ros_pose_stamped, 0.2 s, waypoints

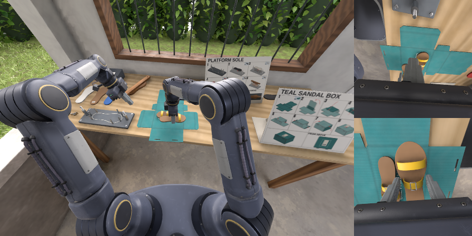R 517 20 67, 0 0 -100, -100 -4 0, 53. L 543 248 163, -2 -40 -91, 100 -5 0, 0. Base. Head 0 51. Camera 50 1 634, 63 0 -77, 0 -100 0
right_pose: {position: {x: 0.5174, y: 0.0203, z: 0.0666}, orientation: {x: -0.721, y: 0.693, z: 0.002, w: 0.001}}
right_gripper: {position: 0.0530}
left_pose: {position: {x: 0.5432, y: 0.2481, z: 0.1632}, orientation: {x: 0.710, y: 0.674, z: -0.149, w: 0.142}}
left_gripper: {position: 0.0000}
base: {forward: 0.0000, left: 0.0000, turn_left: 0.000}
head: {pan: -0.004, tilt: 0.884}

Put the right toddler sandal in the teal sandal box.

right_pose: {position: {x: 0.5165, y: 0.0475, z: 0.0658}, orientation: {x: -0.690, y: 0.724, z: 0.002, w: 0.000}}
right_gripper: {position: 0.0432}
left_pose: {position: {x: 0.5432, y: 0.2487, z: 0.1630}, orientation: {x: 0.709, y: 0.674, z: -0.150, w: 0.142}}
left_gripper: {position: 0.0005}
base: {forward: 0.0000, left: -0.0003, turn_left: 0.000}
head: {pan: -0.007, tilt: 0.883}
